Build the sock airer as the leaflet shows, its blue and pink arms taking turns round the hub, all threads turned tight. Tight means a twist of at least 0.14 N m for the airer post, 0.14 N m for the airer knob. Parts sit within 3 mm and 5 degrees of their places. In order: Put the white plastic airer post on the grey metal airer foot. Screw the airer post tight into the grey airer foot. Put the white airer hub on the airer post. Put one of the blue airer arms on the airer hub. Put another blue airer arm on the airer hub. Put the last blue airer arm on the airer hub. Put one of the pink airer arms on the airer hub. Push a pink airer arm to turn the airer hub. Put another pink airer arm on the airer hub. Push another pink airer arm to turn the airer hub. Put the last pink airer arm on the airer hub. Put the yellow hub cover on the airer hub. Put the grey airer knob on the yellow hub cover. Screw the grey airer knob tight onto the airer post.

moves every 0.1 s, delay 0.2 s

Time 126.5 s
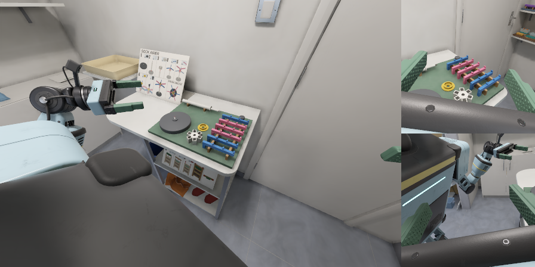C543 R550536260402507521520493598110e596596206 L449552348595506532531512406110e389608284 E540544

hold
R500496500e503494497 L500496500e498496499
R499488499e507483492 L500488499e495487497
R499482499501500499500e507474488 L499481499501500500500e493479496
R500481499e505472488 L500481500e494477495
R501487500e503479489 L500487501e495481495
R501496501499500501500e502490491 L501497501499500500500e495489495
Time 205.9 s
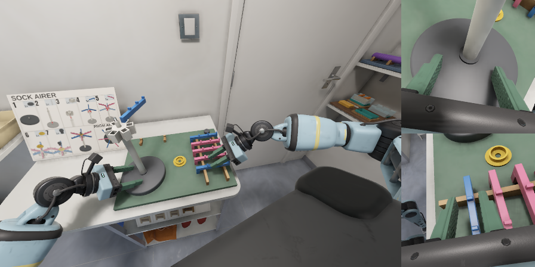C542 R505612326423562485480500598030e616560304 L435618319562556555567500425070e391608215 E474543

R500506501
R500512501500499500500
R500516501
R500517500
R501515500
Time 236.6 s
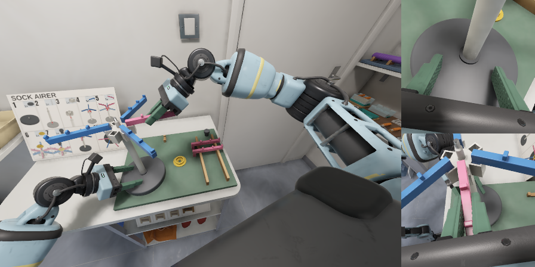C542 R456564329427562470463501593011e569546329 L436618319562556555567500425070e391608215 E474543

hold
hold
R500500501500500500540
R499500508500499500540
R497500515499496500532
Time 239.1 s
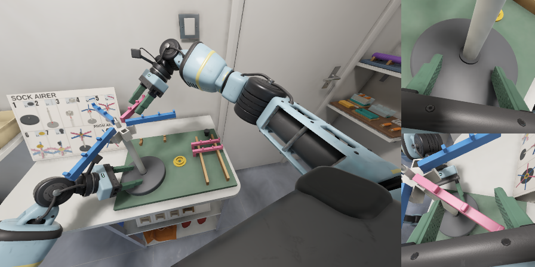C542 R438564349436562454443502582072e532543326 L436618319562556555567500425070e391608215 E474543

R527475511500508500463
R540489512500510501500
R548507510500511501500
R549521508500511501500e567515504
R546527505501510501500e562515498
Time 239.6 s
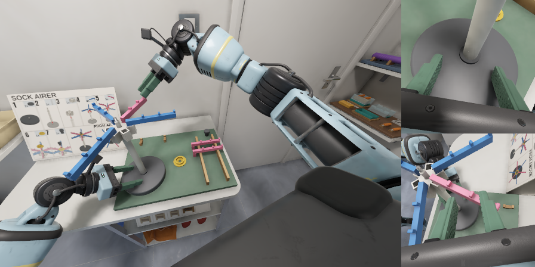C542 R455555354430562464456502590030e553542330 L435618319562556555567500425070e391608215 E474543

R543533501500509500500
R540536499500508500500
R537540497500507500500
R535542496500506500500
R533543495500505500500
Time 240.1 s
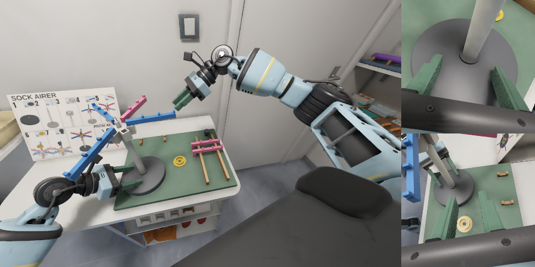C542 R478573354424561477472500596030e583552325 L435618319562556555567500425070e391608215 E474543

R531544494501504500500
R529546493500503500500
R526546493500502500500
R522544493500502500500e518509487
R517540493
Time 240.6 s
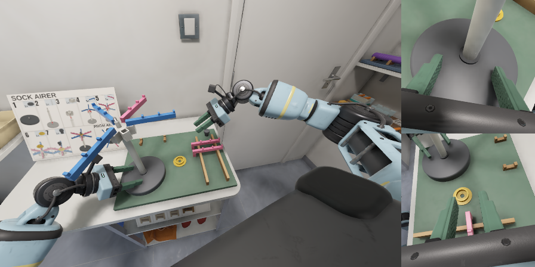C542 R493595351423561483479500598030e601561316 L435618319562556555567500425070e390608215 E474543

R511531496
R505522498
R502510500
hold
R500500500
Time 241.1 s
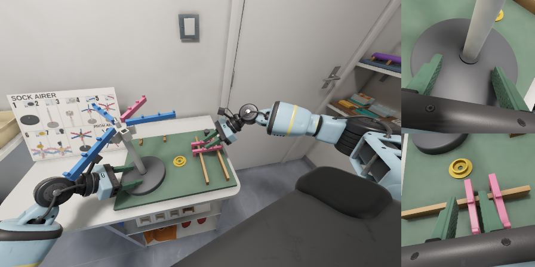C542 R500612348422561484480500598030e604565313 L435618319562556555567500425070e391608215 E474543

hold
R500501500
R500506500500500499500
R500513501500499499500
R499518501
R499520500
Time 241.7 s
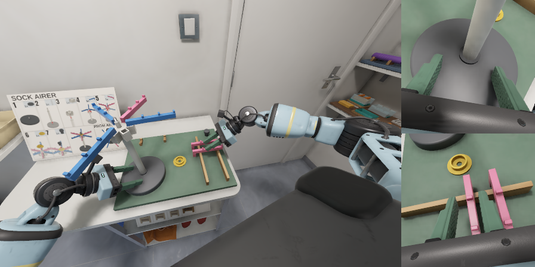C542 R500615349423562484480500598030e604566313 L435618319562556555567500425070e391608215 E474543

R500516500
R501511500
R500506500
hold
hold
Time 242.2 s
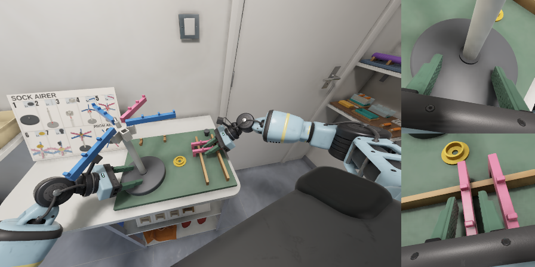C542 R500623349423562484479500598030e602569313 L435618319562556555567500425070e391608215 E474543

R500500500500500500470
hold
hold
hold
hold
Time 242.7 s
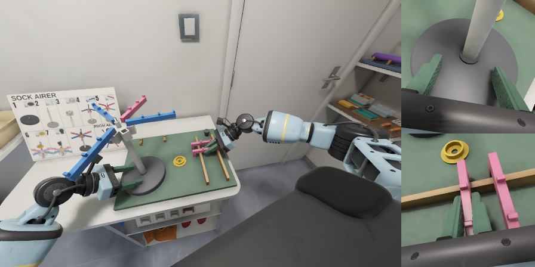C542 R500623349423562484479500598011e602569313 L435618319562556555567500425070e391608215 E474543

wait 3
R500499500
hold
R500499500
hold
hold
R500489500
R500476500500502500500
R500464503500505500500
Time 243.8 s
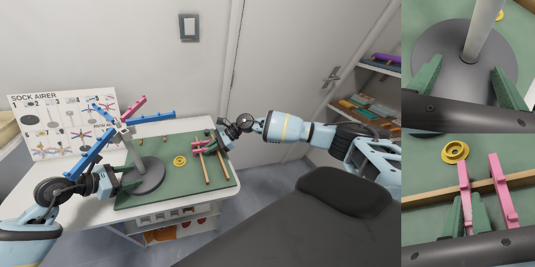C542 R500622349423562484479500598011e602568313 L435618319562556555567500425070e391608215 E474543

R499456504500509500500
R497449505500511500500e509476499
R495446506500511500500e507476500
R492446505500511500500e503479501
R489447502500511500500e499481503
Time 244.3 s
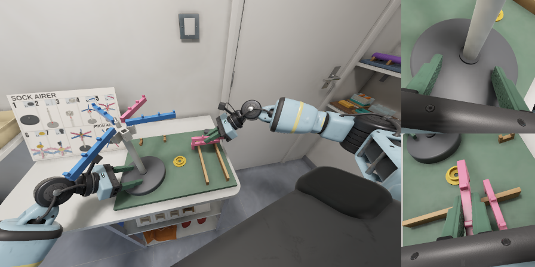C542 R499599351422562495493500600011e607557312 L435618319562556555567500425070e390608215 E474543

R486447498500512501500e497481504
R483450494500512501500e493482506
R479452489500512500500e488481509
R475455484500512500500e484479511
R472460479499512501500e478481513
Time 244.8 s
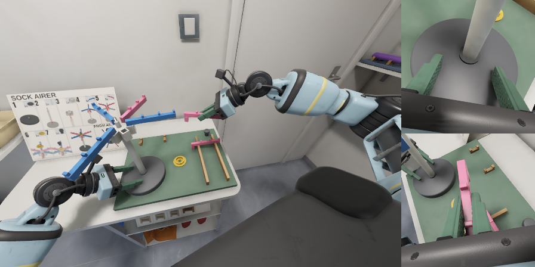C542 R492571350422562512515499599011e604547315 L435618319562556555567500425070e390608215 E474543

R470464475499512501500e474480514
R468471471500512500500
R467476467500512500500
R466481464500512501500
R465487462499511501500
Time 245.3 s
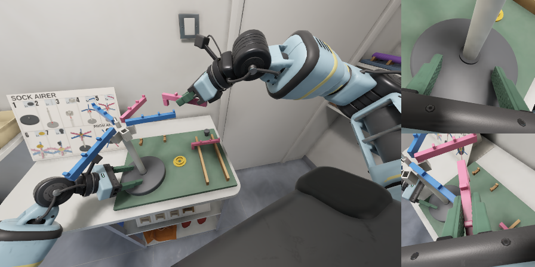C542 R476551336427562529536499593011e588535323 L435618319562556555567500425070e390608215 E474543

R465494461499511501500e445476509
R467501461500512500500e442476504
R472509465500511500500e445484501
R478516472499509501500e453492498
R487519484499506501500
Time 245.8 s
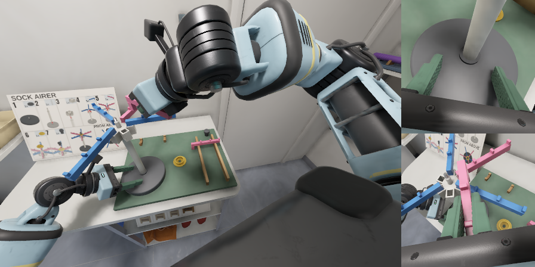C542 R458547316435562544555499583011e558524327 L436618319562556555567500425070e391608215 E474543

R495518494500503500500
R499511499
hold
hold
R500500500500501500500
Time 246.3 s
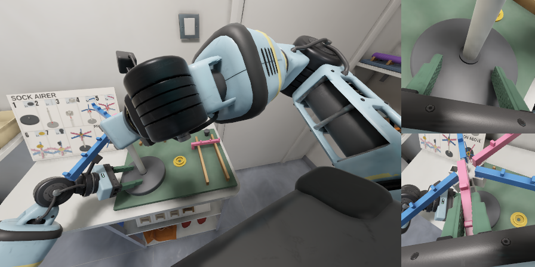C542 R453555310438561549562500578011e550525326 L435618319562556555567500425070e390608215 E474543

hold
hold
hold
R501501500499500500500
R501502501498499500500
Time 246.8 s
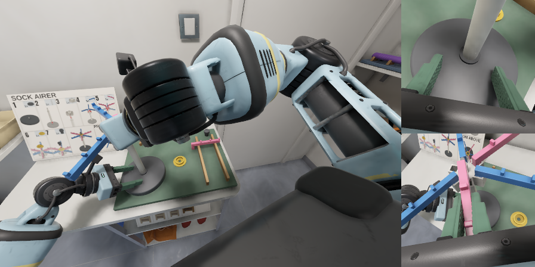C542 R453555310439561550563500578011e550525326 L435618319562556555567500425070e391608215 E474543

R501503501
R501503501499500499500
R501504500
R500505500
R500505500
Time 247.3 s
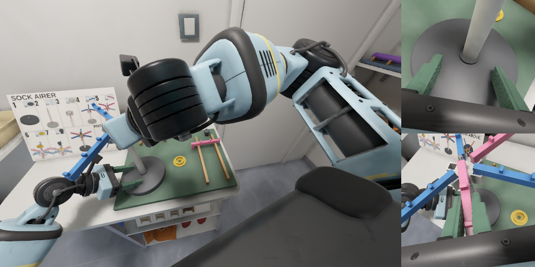C542 R453557310439563548562501578011e551526327 L435618319562556555567500425070e391608215 E474543

R500505500
R500505499
R500505500
R500505500
R501505500
